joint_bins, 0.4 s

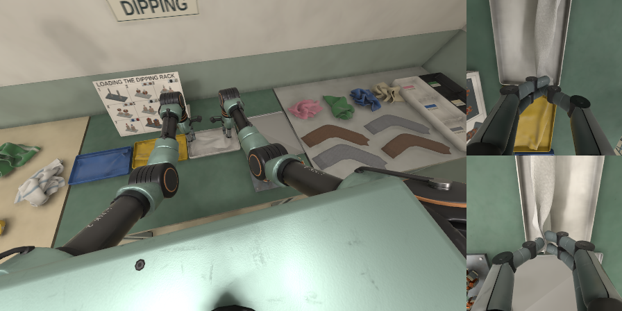R joints 40 -13 52 -6 -92 8, 606 -99 102, -1 7 -100, 100 0 -1, 0, tips 0 -8 143, 12 8 145, -12 10 146. L joints 42 -15 50 -7 -95 10, 609 83 120, -3 -7 -100, -100 0 3, 0, tips 0 0 142, 12 0 144, -12 -7 148. Torso joints 825. Base. Camera 119 -15 769, 47 -11 -88, -23 -97 0

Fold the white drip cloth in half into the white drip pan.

125 129 123 125 150 129 0 128 128 128 128 128 128 128 128 128 124 128 124 125 152 129 0 128 128 128 128 128 128 128 128 128 128 128 128 128
